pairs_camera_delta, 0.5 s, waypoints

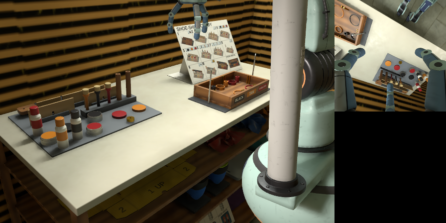R 79 -272 1029, -3 91 42, -74 27 -62, 123, tips 0 -70 147, 60 34 147, -60 34 147. Base. Camera 527, 2 -90 -43

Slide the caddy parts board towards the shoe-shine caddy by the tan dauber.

position x=-52 y=+22 z=+13 rotation rx=+0.0 ry=+3.9 rz=+3.4 grip=-35 thumb thumb_x=+0 thumb_y=+13 thumb_z=+0 index index_x=-19 index_y=-11 index_z=+0 middle middle_x=+19 middle_y=-11 middle_z=+0 | base forward=+0 left=+0 turn_left=+0.0
